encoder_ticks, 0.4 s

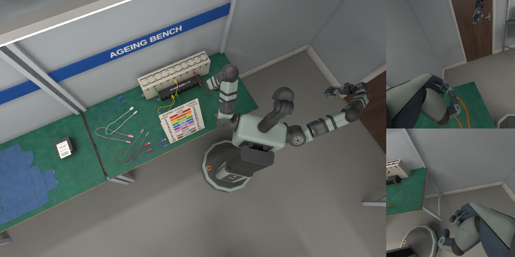R joints 140 49 -14 63 -35 -80 7, 446 -431 1146, -53 60 -60, 82 18 -54, 10, tips 14 23 91, 14 55 91, 6 37 62, -8 34 56. L joints 151 4 -41 145 -60 -12 -48, 325 177 1096, -24 -38 -89, -86 51 1, 0, tips 15 -30 91, 17 -40 91, 6 -38 53, -8 -36 47. Torso joints 828. Base. Camera -414 322 2523, 30 4 -95, 22 -97 2
3638,2603,1892,2769,1646,1136,2126,10,14,23,91,14,55,91,6,37,62,-8,34,56,3766,2098,1587,3693,1361,1912,1500,0,15,-30,91,17,-40,91,6,-38,53,-8,-36,47,828,0,0,2048

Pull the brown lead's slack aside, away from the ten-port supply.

3641,2603,1891,2770,1645,1136,2127,10,14,22,91,14,55,91,6,36,62,-8,34,56,3767,2097,1588,3693,1362,1911,1501,0,15,-36,88,17,-35,87,6,-37,53,-8,-35,48,827,0,0,2048
